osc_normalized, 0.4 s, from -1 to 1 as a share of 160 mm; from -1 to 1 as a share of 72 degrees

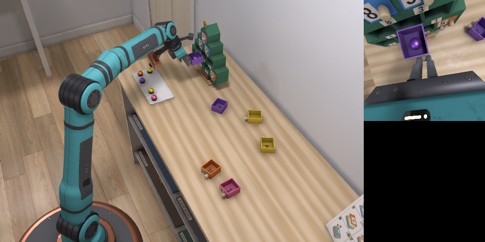R 862 196 136, 43 -17 -89, -36 -93 0, 12. Base. Camera -168 -968 1322, 45 54 -71, 75 -67 -3

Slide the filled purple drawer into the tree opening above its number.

[0.059, -0.016, -0.003, -0.001, 0.001, -0.007, 1.00, 0.000, 0.000, 0.000]
